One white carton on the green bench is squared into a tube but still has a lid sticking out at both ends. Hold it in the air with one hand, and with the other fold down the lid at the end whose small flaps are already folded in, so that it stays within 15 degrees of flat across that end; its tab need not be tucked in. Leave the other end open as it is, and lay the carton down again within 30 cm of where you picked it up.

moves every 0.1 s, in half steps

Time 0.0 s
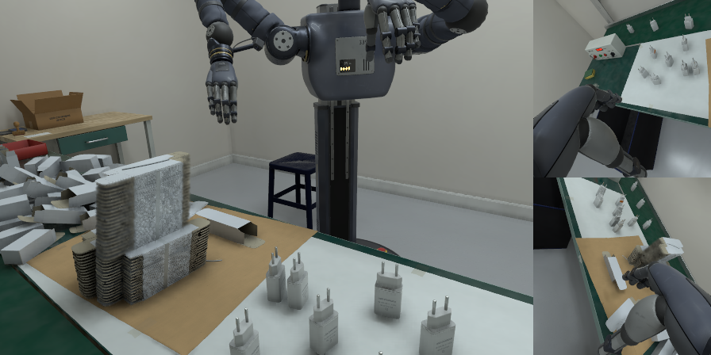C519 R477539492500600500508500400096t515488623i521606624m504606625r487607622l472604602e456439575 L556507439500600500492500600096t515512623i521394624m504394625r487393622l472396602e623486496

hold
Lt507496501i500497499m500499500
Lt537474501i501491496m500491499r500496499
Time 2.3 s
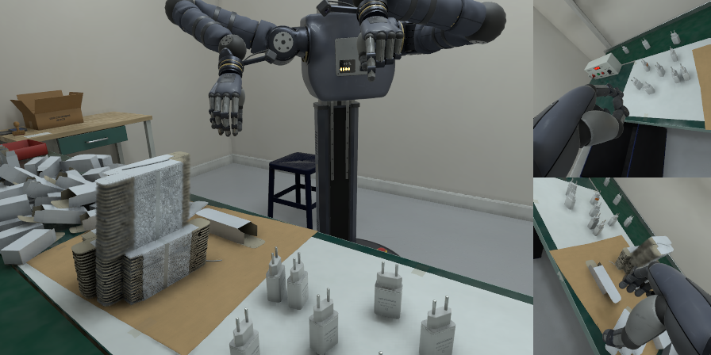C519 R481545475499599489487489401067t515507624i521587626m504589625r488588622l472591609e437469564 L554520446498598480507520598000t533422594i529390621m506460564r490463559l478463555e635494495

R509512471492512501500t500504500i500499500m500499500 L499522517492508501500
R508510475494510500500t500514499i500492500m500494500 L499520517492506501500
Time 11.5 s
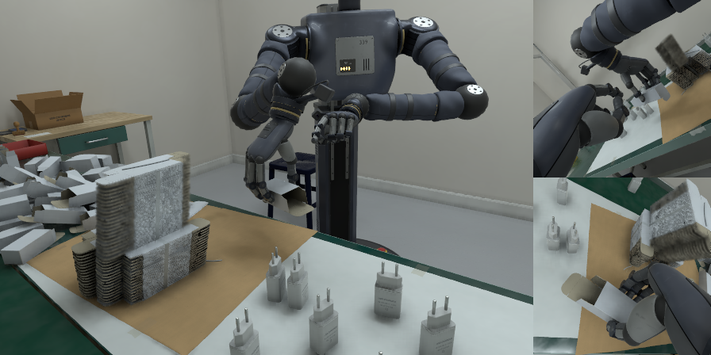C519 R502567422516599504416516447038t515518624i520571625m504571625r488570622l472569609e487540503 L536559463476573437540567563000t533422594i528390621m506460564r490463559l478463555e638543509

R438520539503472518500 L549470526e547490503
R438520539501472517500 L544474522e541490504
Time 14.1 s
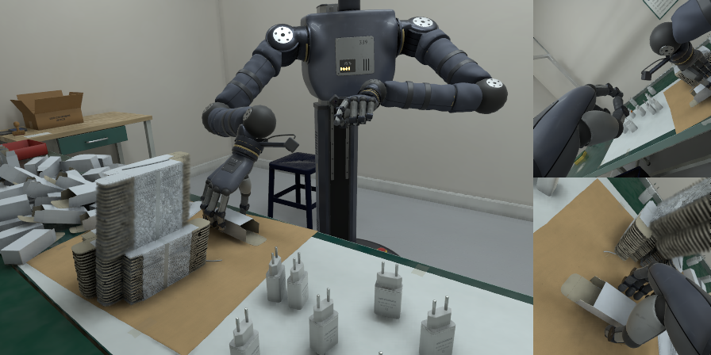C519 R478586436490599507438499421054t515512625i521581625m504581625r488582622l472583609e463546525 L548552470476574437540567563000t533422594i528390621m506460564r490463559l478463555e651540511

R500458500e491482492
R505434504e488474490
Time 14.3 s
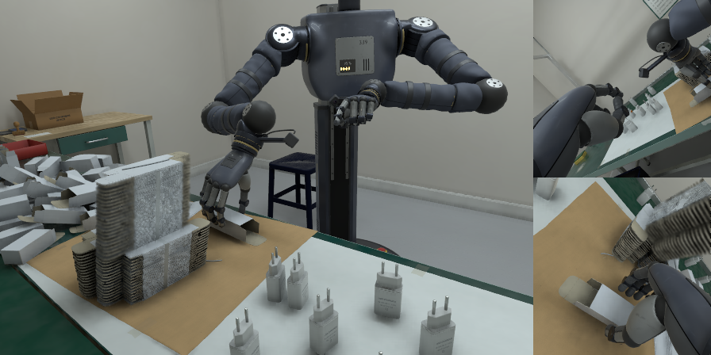C519 R478582436490599507438499421054t515512625i521581625m504581625r488582622l472584609e463544524 L548552470476574437540567563000t533422594i528390621m506460564r490463559l478463555e651540511

R509420511
R516418521
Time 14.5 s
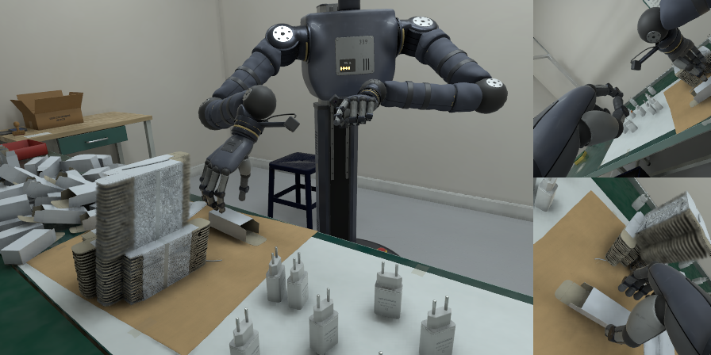C519 R478573437490599507438499421054t515513625i521581625m504581625r488582622l472584609e461542523 L548552470476574437540567563000t533422594i528390621m506460564r490463559l478463555e651539511

R527428531
R530442536
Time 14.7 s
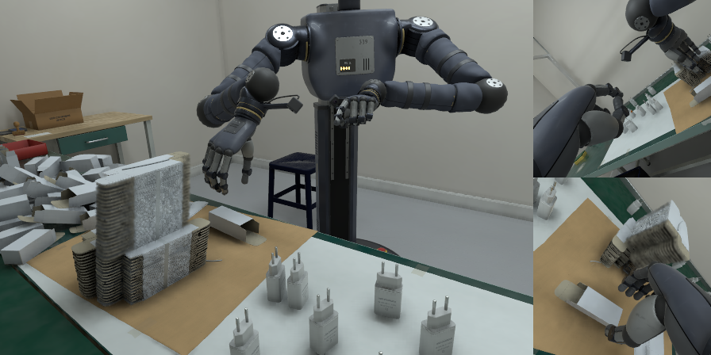C519 R481565440490599507438499421054t515513625i520581625m504581625r488582622l472584609e461540523 L548552470476574437540567563000t533422594i528390621m506460564r490463559l478463555e651539511

R527450533
R519464524
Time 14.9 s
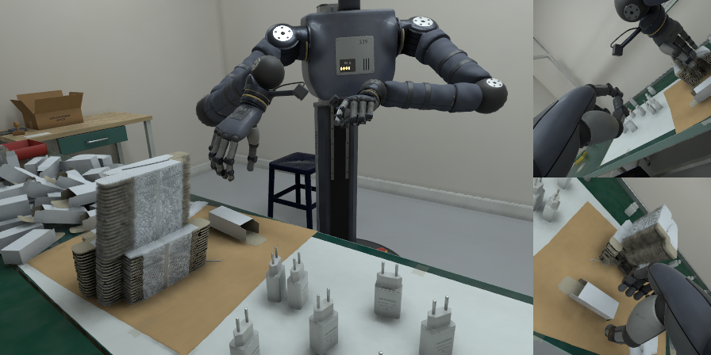C519 R484560444490599507438499421054t515513625i520581625m504581625r488582622l472584609e460539522 L548552470476574437540567563000t533422594i528390621m506460564r490463559l478463555e651539511

R509484511
hold
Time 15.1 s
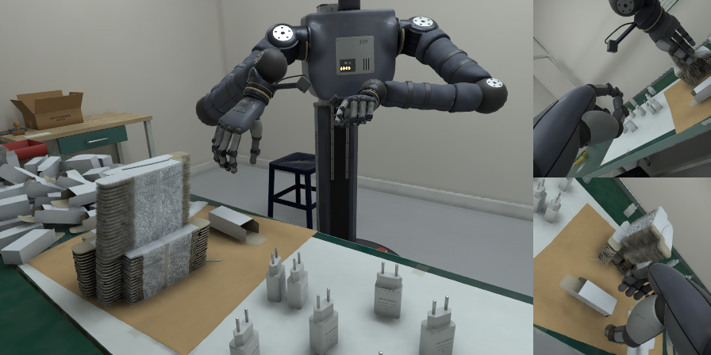C519 R485557445490599507438499421054t515513625i520581625m504581625r488582622l472584609e460539522 L548552470476574437540567563000t533422594i528390621m506460564r490463559l478463555e651539511

hold
hold
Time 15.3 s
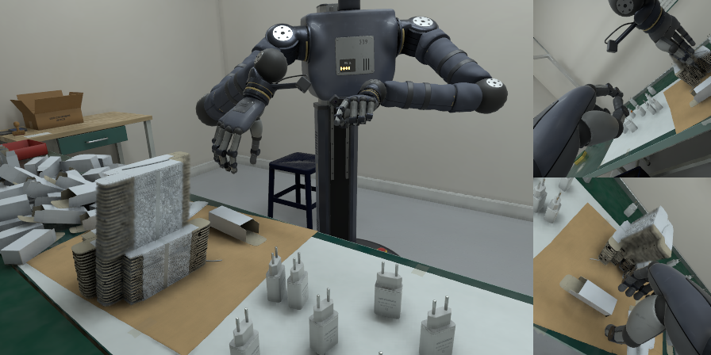C519 R485558445490599507438499421054t515513625i520581625m504581625r488582622l472584609e460539522 L548552470476574437540567563000t533422594i528390621m506460564r490463559l478463555e651539511

hold
hold
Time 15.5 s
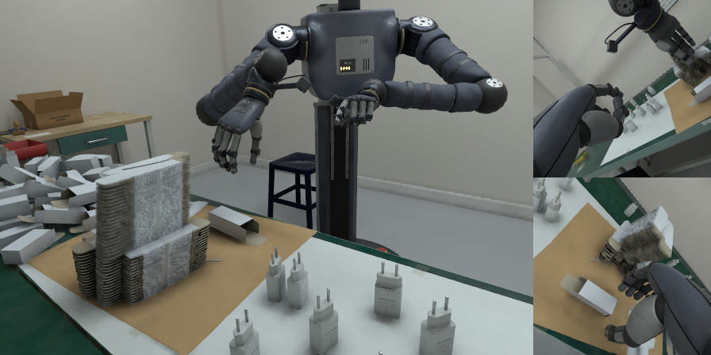C519 R485558445490599507438499421054t515513625i520581625m504581625r488582622l472584609e460539522 L548552470476574437540567563000t533422594i528390621m506460564r490463559l478463555e651539511

hold
hold
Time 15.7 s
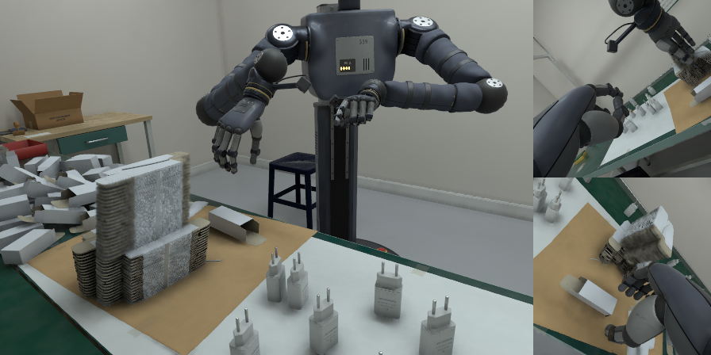C519 R485558445490599507438499421054t515513625i520581625m504581625r488582622l472584609e460539522 L548552470476574437540567563000t533422594i528390621m506460564r490463559l478463555e651539511

hold
hold
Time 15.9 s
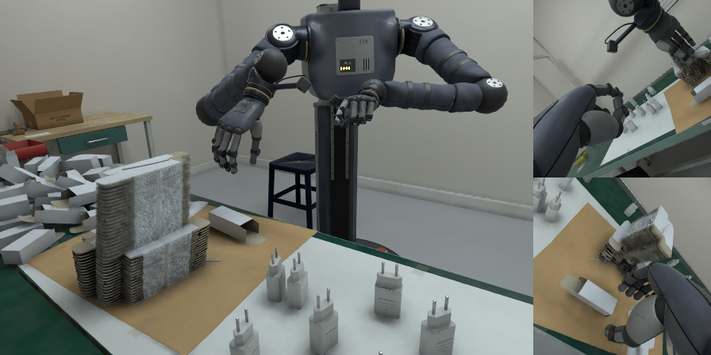C519 R485558445490599507438499421054t515513625i520581625m504581625r488582622l472584609e460539522 L548552470476574437540567563000t533422594i528390621m506460564r490463559l478463555e651539511

done
